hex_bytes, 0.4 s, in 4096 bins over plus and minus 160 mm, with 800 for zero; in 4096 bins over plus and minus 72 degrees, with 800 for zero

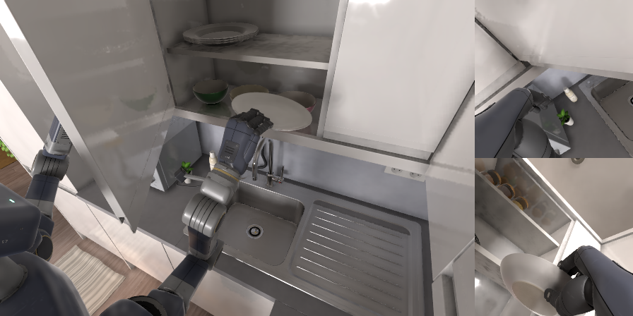R 25 285 484, 57 11 82, 6 -99 9, 0, tips 16 39 123, 20 52 124, 5 50 123, -12 49 122, -27 55 109. L -377 454 721, 7 100 1, -49 4 -87, 96, tips 15 12 123, 21 -106 124, 4 -106 125, -13 -107 122, -28 -104 102. Camera 949, -4 63 78, 100 6 0

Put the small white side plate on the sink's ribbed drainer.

79A7568358057CF805FFF800800800800800800800800800800800800800800800800800800800800800000800800800800800800800800800800800800800800800
